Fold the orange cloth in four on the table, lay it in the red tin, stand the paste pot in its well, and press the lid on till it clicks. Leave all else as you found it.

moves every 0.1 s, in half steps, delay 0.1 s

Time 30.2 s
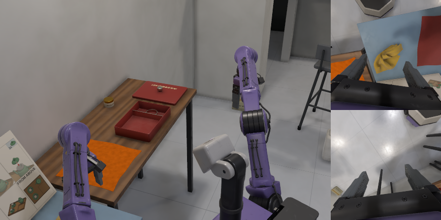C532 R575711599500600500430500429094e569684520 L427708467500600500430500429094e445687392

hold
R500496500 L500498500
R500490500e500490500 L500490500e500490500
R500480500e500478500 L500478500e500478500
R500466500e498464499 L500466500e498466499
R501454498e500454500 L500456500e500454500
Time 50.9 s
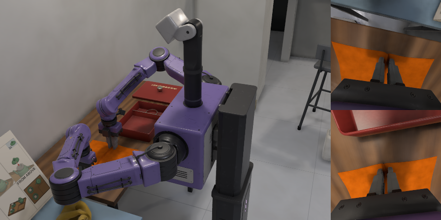C532 R428755586500600501592501462013e485673641 L407755535499600500408499538013e418688453

R496518502497500499493 L496518500501500497493
hold
hold
R497518504 L496518497
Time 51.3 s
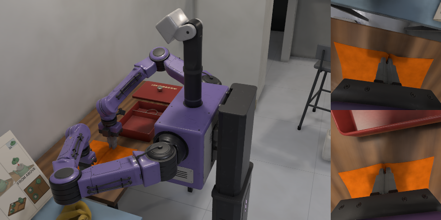C532 R428755586500600500592500462004e485673641 L407755535500600500408499538004e418688453

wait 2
R507486501e507494505 L506484494e501496490
R518452495499500498500e515478507 L518452490e505480484
R532416487498500496495e526454511 L531414485498500496495e510462481
R549390480497500495500e532440508 L549392480497500495500
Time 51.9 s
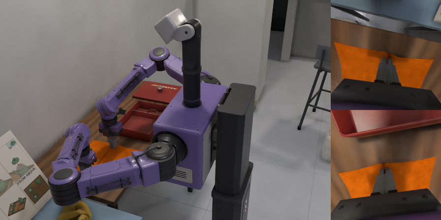C532 R429751586500600499592499462003e488670642 L408751535500600500408500538003e418685451

R562388475498500492500e532438505 L562388475495500491500
R569394472495500487500e533442502 L569394472493500488500
R577404469495500482500e532446501 L576404468493500483500
R587414464493500479500e532452501 L587414464491500480500
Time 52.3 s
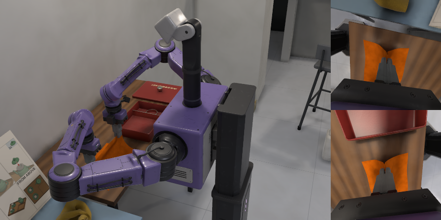C532 R440733581505600497592495462002e494660643 L419733531505600498408505538002e421676447

R602432458490500474500e530462502 L602432458488500474500
R612452455488500470500e524476503 L612452455486500471500
R609476457487500468500 L608476455485500469500
R592492464489500472500 L591492462487500473500
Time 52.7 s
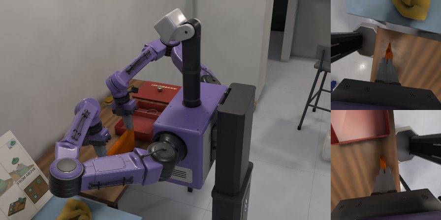C532 R456722574518598492591480462002e498655644 L435722524518598493409519537002e423670444

R561500474 L561500474491500480500
R532502487496500489500
hold
hold
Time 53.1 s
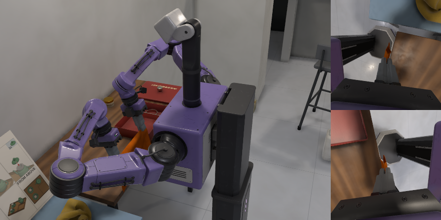C532 R466721570528595488588470463002e499654644 L445722520528595488412530536002e424670442

hold
hold
hold
R474510510499500498500 L474510510498500496500
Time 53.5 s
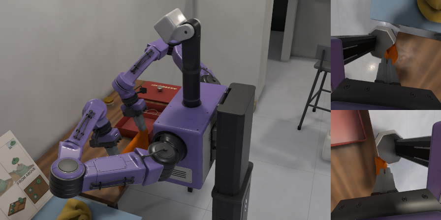C532 R466722571529595488588469464002e499654644 L445722520528595488412531536002e424670442

R446520523499500494500 L446520523497500495500
R420530532497500490500e462532489 L420530532495500491500e474520537
R409534538497500490500e457536487 L409534538497500490500
R406538537495500491500e455540484 L408538536497500490500
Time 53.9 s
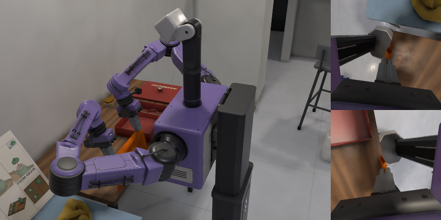C532 R457725574532594487586465464002e494658642 L436725523532594486413535536002e421672448

R409540538496500493500e454536479 L411540537498500492500
R414546535495500491500e453540476 L414546535495500491500
R416552534497500490500e450542471 L414552535495500491500
R420560532496500489500e448552467 L418562533496500489500
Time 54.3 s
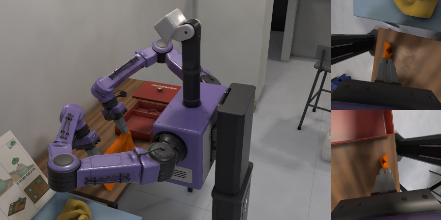C532 R442732580538591484584459465002e485665638 L422731529538591484416541535002e417677457

R422566533496500489500 L421566532496500489500
R426570531494500489500 L427572529496500489500
R431572528495500491500 L431572528495500491500
R438570525496500493500 L439570526496500493500
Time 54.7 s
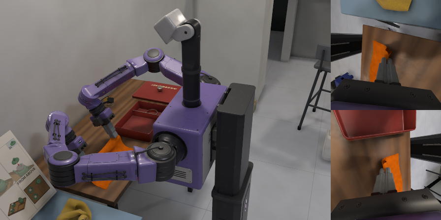C532 R429742586545588482581452467002e476675631 L408743535545588481419548534002e414683469

R450562521499500494522 L448560522497498495522
R466540514 L466540514
R483520507
L496506502
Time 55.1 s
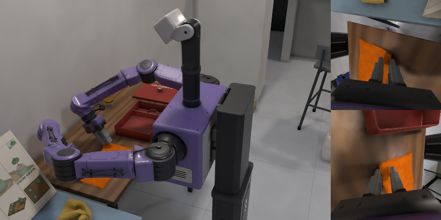C532 R421752589548585480579448467024e471681625 L400752538548585480421552532024e414687477

hold
hold
hold
R489476501500502500500 L489478504
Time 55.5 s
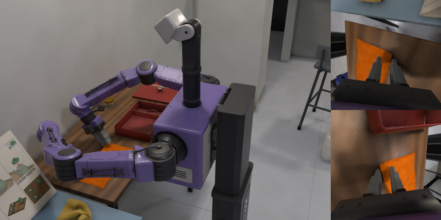C532 R421752589548586481579449467024e471681625 L400752538547586480421551532024e414688477

R480454502501508502504 L481454503501500502500e499482507
R480446493506520503500 L485438493503500505500
R488460482512530505503e508472507 L495436473506500511500
R498476471515538506500 L511438446507500517500
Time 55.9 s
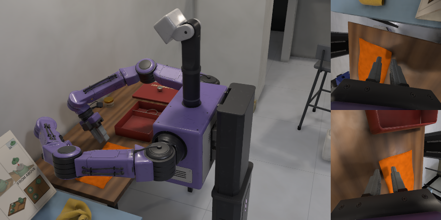C532 R418746589545587479577450461031e471677624 L398745538546587481420550533024e414684475

R505486468515542506504 L522438424510500522500
R508490464515544506500 L532436409509500525500e526468367
R510494465515544507504 L537436405510500526500
R509494463515544507500 L536434403510500526500
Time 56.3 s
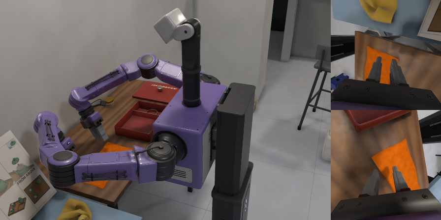C532 R419743583537590477567457439039e474672627 L401735526534593486414537535024e418678454

R509494466515544507504 L536434403511500528500
R509494466515544506500 L536432403510502526500
R509494466515544507503 L538432402510502526500
R509494466515544507500e511464496 L536432403510500526500
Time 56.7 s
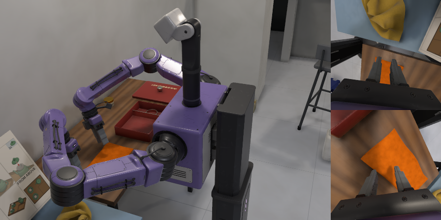C532 R420742577527594477550466420046e476665628 L407724509518598493409520537024e429675433

R509494466515544507504e510466492 L535436406510500526500
R510494467515544506500 L530444417508500523500
R510494467515544506504 L525454434507500517500
R510494467515544507500 L516470459503500510500
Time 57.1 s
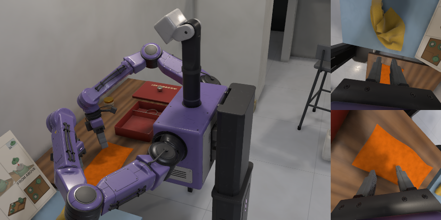C532 R422742572518596481529476407054e478659626 L413713494503600499408503538024e443678418

R510494467515544507504
R510494467515544507500
R511494469516544505503e504456461
R510494467517544507500e503458455
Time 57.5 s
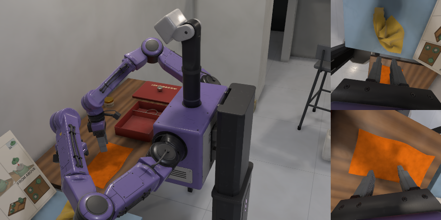C532 R423741566509599486504485401061e479651620 L414710491500600500408500538024e445679416

R510494467515544507504
R511494469515544507500
R509494470515544507500
R511494474515538506500
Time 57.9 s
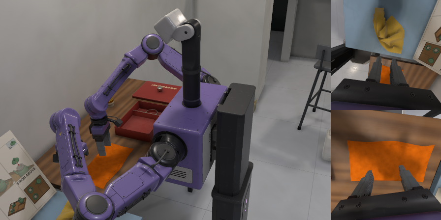C532 R425740561503600494479495402065e479644611 L414710491500600500408500538024e445679416

R508494477512532505500
R506496485
R502498495503510501503 L500500500
hold
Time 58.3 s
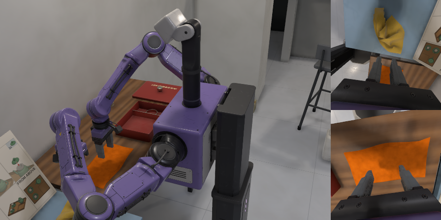C532 R426739557500600500462500407068e480640604 L414710490500600500408500538024e445679416

hold
hold
hold
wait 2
R501528497
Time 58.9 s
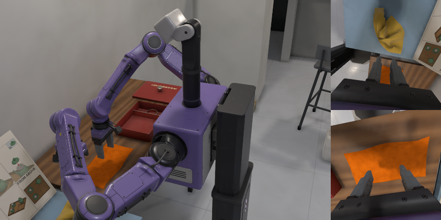C532 R426739557500600500462500408068e480640604 L414710490500600500408500538024e445679416

R499556494500502500500
R498570492500504500500e470532487
R496564493
R498550496
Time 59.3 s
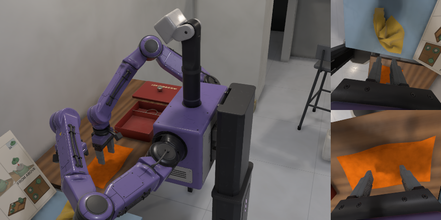C532 R426748556500600500460500408068e476644602 L414710490500600500408500538024e445678416

R499542498
R500536500
R500534500500500500490
R502524499
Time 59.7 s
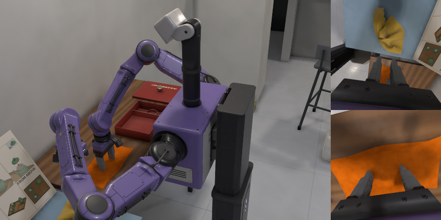C532 R425755556500600500460500408058e474647600 L414710490500600500408500538024e445678416

R503516501500502500490
hold
R501516502500500500492
hold
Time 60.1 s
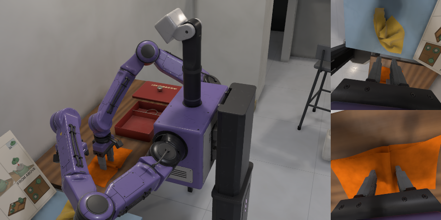C532 R426755556499600500459500409041e474647600 L414710490500600500408500538024e445678416

R501516502500500500490
hold
R501516502499500498490
hold
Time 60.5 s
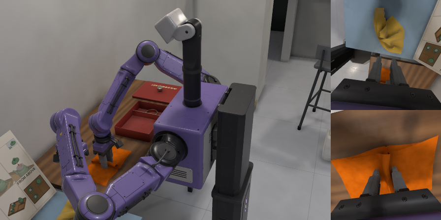C532 R426755556499600500459500409023e474647600 L415710490500600500408500538024e445678416

R501516502499500498490
hold
R501516502500500500493
R501516502500500500493
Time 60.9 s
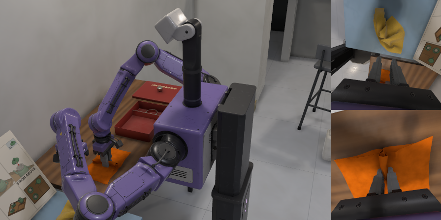C532 R426755556500600500459499409005e474647600 L415710490500600500408500538024e445678416

R503516501
R501516502
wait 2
R499496498
R500476496
R499454494502500499495e515482506
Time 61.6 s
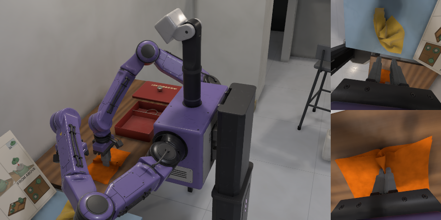C532 R425754555500600500459500409004e474647600 L414711490500600500408500538024e445679416

R498436492500500500500
R501436493
R499444494
R500466496
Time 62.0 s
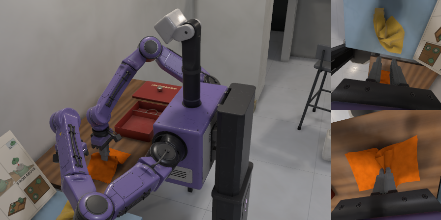C532 R425744554500600500459500409003e477643602 L414710490500600500408500538024e445679416

hold
hold
hold
R495474482489494504500
R490448465477488508500
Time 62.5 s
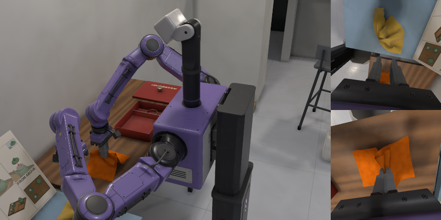C532 R425742554500600500459500409003e478642602 L414710490500600500408500538024e445679416

R485422447466484512500
R484414438462482514500e516502555
R482420430459484513500
R479434425458486514500
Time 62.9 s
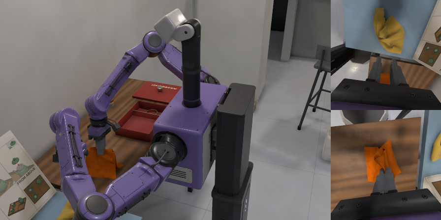C532 R423729545494598481469480407003e481641610 L414710490500600500408500538024e445679416

R476462415455490513500
R475486409455492513500
R479514420457496512500
R486530449461498512500
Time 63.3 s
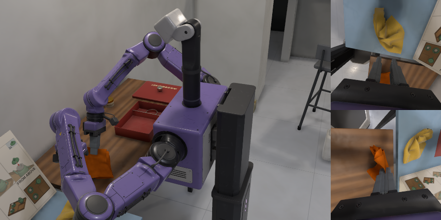C532 R419723531489590457476456413003e478647613 L414710490500600500408500538024e445679416

R500540504473500508500e497550557
R515540556e516538575
R526540589492500502500
R528540601
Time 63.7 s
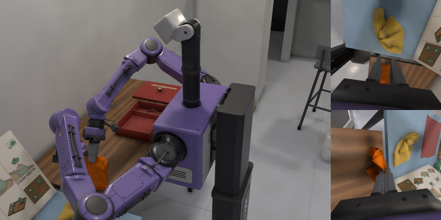C532 R419729532485582444479442421003e479654624 L414711490500600500408500538024e445678416

R529542603
R529542603
R528544601502500499500e549530569
R528550601504500498500e548532563
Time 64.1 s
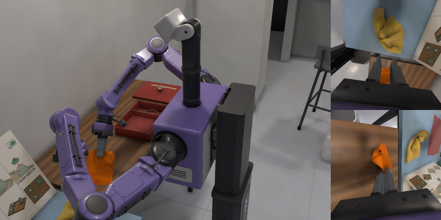C532 R424736549485581443479441422003e487658637 L414711490500600500408500538024e445678416

R528556597508500498500e541530550
R526562593511500496500
R524564581513500495500
R520558569514500497521
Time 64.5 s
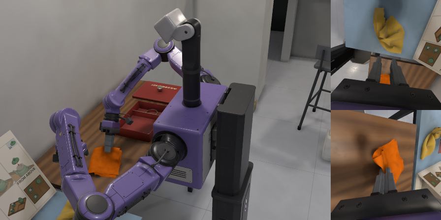C532 R428745565486583447479445419003e493663645 L414710491500600500408500538024e445678416

R511540544510500497500
R506520524506500499500
hold
hold
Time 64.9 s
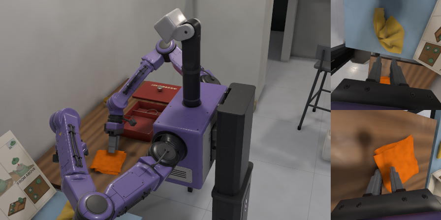C532 R430752573487586451478449417024e495664646 L414710491500600500408500538024e445678416

hold
R501476511
R505454522502500499507
R505440522512500498500
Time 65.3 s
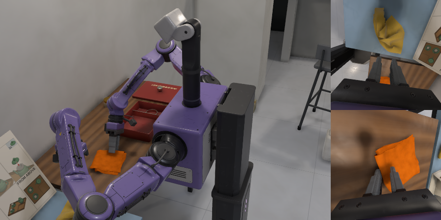C532 R430750574487586451478450417028e497662646 L414711490500600500408500538024e445678416

R506446515524500494510e504442475
R502460499535500490500e477432446
R497474490543500488509
R493482483546500488500
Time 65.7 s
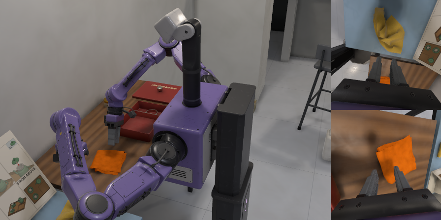C532 R431742576490593464476462411050e495652640 L414710491500600500408500538024e445678416

R495486482546500488506
R496488484540500490500
R498492488534500491500
R498494492
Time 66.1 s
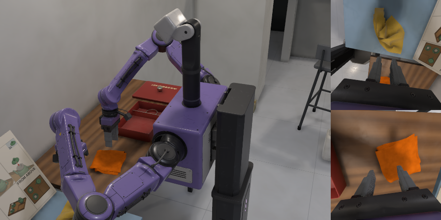C532 R430739573497599488474488404056e488642624 L414711490500600500408500538024e445678416

R500498496510500497500
hold
hold
hold
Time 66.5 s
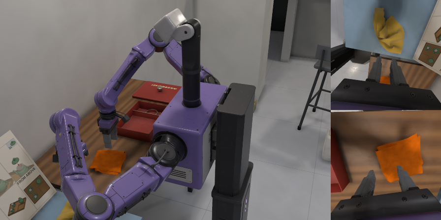C532 R430739572499600495474495404056e487641621 L414710490500600500408500538024e445679416

hold
R495526498500492500500
R489552497500486500500e470534500
R486568496500482500500e462544498
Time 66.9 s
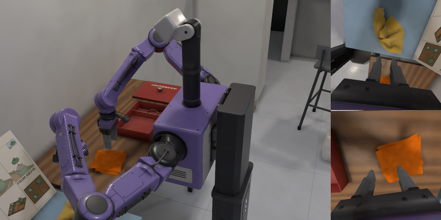C532 R430742572499600495478495403056e485643620 L414710490500600500408500538024e445679416

R488562495500486500500e467540498
R493550495500490500500
R496540497
R499536498
